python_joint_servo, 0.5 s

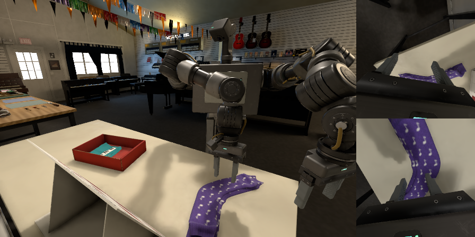R joints 105 -6 -116 79 -66 14 17, 561 5 892, 10 -1 -100, -37 -93 -3, 49. L joints 107 6 -137 50 -65 47 -14, 664 215 937, -9 -5 -99, 51 -86 0, 87. Torso joints 687. Base. Camera 1067 -31 1254, -92 -23 -30, -23 97 -2
right.servo_j([1.825, -0.096, -2.028, 1.376, -1.145, 0.240, 0.302])
right.gripper.move(0.049)
left.servo_j([1.867, 0.104, -2.395, 0.877, -1.139, 0.821, -0.238])
left.gripper.move(0.087)
torso.move(0.687)
base.move(0.000, 0.000, 0.000)

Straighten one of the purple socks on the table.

right.servo_j([1.853, -0.187, -2.038, 1.476, -1.098, 0.276, 0.104])
left.servo_j([1.866, 0.103, -2.398, 0.873, -1.138, 0.823, -0.239])
left.gripper.move(0.090)
